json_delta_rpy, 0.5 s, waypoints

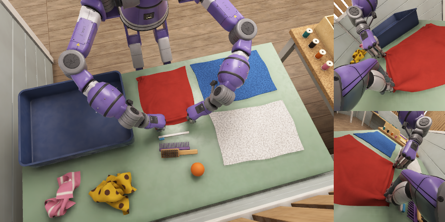R 553 -88 29, -1 0 -100, 9 100 0, 0, tips 13 46 124, 23 52 126, 4 45 124, -13 47 122. L 554 90 29, -1 0 -100, -8 100 0, 0, tips 13 -44 125, 22 -52 126, 5 -50 127, -13 -47 122. Base. Camera 883 -133 1040, -36 10 -93, 25 97 1

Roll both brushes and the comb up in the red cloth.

{"right": {"position": {"x": 13.2, "y": -0.6, "z": -13.5}, "rotation": {"roll": -0.1, "pitch": -0.3, "yaw": 0.0}, "thumb": {"thumb_x": 5.7, "thumb_y": 32.1, "thumb_z": -18.0}, "index": {"index_x": -4.4, "index_y": -24.3, "index_z": -11.5}, "middle": {"middle_x": 1.0, "middle_y": -7.8, "middle_z": -4.7}}, "left": {"position": {"x": 13.1, "y": -0.5, "z": -13.5}, "rotation": {"roll": 0.1, "pitch": -0.3, "yaw": 0.1}, "thumb": {"thumb_x": 7.1, "thumb_y": -37.1, "thumb_z": -19.2}, "index": {"index_x": -2.9, "index_y": 24.0, "index_z": -11.2}, "middle": {"middle_x": 0.4, "middle_y": 14.4, "middle_z": -8.2}, "ring": {"ring_x": 0.0, "ring_y": 0.1, "ring_z": 0.0}}, "base": {"forward": 0.3, "left": -0.1, "turn_left": 0.0}}
